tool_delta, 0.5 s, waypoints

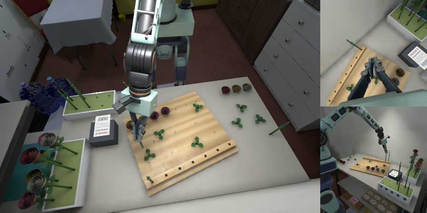R -104 509 197, -16 91 -40, -93 0 36, 4. Base. Camera 1524, -4 85 53, 100 5 0

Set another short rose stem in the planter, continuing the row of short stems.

R432672452497500504496 B500500500
